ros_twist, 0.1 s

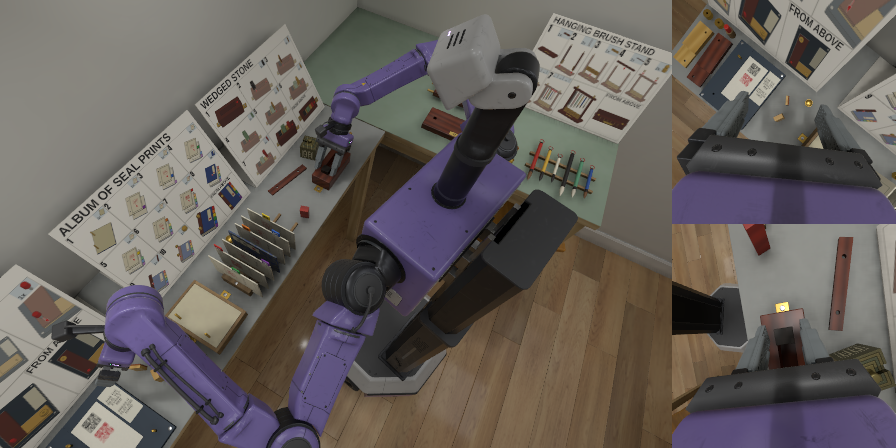R 427 -53 59, -12 48 -87, 97 25 0, 44. L 324 640 198, 29 44 -85, 69 -71 -14, 94. Base. Camera -43 462 949, 31 -39 -87, -72 -69 5

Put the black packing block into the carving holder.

right_twist: {linear: {x: 0.002, y: -0.038, z: 0.131}, angular: {x: -0.18, y: -0.06, z: -0.17}}
right_gripper: {position: 0.044}
left_twist: {linear: {x: -0.005, y: 0.007, z: -0.059}, angular: {x: 0.22, y: 0.38, z: -0.61}}
left_gripper: {position: 0.054}
cmd_vel: {linear: {x: 0.000, y: 0.000}, angular: {z: 0.01}}
